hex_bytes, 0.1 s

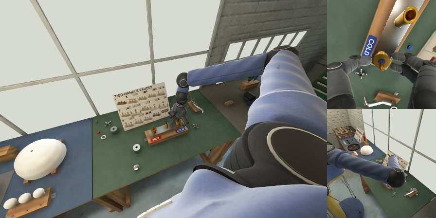R 111 754 604, -1 100 0, -69 -1 72, 47, tips 0 -35 159, 15 34 160, -15 34 160. Base. Camera 846, 0 71 70, 100 0 0

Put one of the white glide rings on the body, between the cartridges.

7FC8017E0800800800B0E8007F980D800800800800800800800800800
